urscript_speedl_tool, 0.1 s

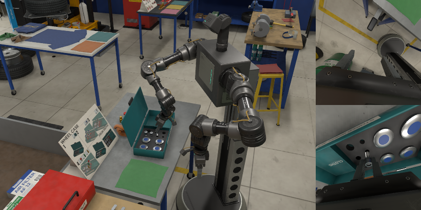R -20 1239 1606, -32 94 12, -36 0 -93, 20. L 187 1097 1090, 0 100 0, 2 0 100, 79. Base. Camera 2168, -1 54 84, 100 2 0

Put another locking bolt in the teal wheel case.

speedl(in_tool([0.010, 0.003, 0.016, 0.00, 0.00, 0.00]), a=5) # right
rq_move(255) # right
speedl(in_tool([0.000, 0.000, 0.000, 0.00, 0.00, 0.00]), a=5) # left
rq_move(71) # left
set_base([0.000, 0.000, 0.00])
